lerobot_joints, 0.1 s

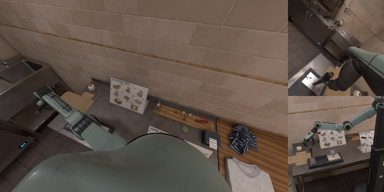R joints -82 54 50 9 -66 -19, 153 808 293, 5 3 -100, -16 99 2, 62, tips 20 16 149, 31 97 150, 8 97 150, -13 49 79. Torso joints 826. Base. Head 24 53. Camera 98 30 948, 55 24 -80, 41 -91 0
{"j1.pos": -81.7, "j2.pos": 53.6, "j3.pos": 49.5, "j4.pos": 9.1, "j5.pos": -65.9, "j6.pos": -19.3, "grip.pos": 54, "thumb_x.pos": 19.5, "thumb_y.pos": 15.5, "thumb_z.pos": 148.6, "index_x.pos": 30.5, "index_y.pos": 96.6, "index_z.pos": 149.9, "middle_x.pos": 8.3, "middle_y.pos": 96.8, "middle_z.pos": 149.7, "ring_x.pos": -13.4, "ring_y.pos": 48.6, "ring_z.pos": 79.4, "t1.pos": 826.2, "forward.pos": 0.0, "left.pos": 0.0, "turn_left.pos": 0.0, "pan.pos": 24.0, "tilt.pos": 53.0}

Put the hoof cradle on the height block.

{"j1.pos": -81.7, "j2.pos": 53.4, "j3.pos": 48.1, "j4.pos": 9.2, "j5.pos": -64.5, "j6.pos": -19.5, "grip.pos": 54, "thumb_x.pos": 19.6, "thumb_y.pos": 15.3, "thumb_z.pos": 148.6, "index_x.pos": 30.5, "index_y.pos": 96.4, "index_z.pos": 149.9, "middle_x.pos": 8.3, "middle_y.pos": 96.8, "middle_z.pos": 149.6, "ring_x.pos": -13.4, "ring_y.pos": 48.3, "ring_z.pos": 79.0, "t1.pos": 844.0, "forward.pos": 0.1, "left.pos": 0.0, "turn_left.pos": 0.0, "pan.pos": 23.9, "tilt.pos": 53.0}
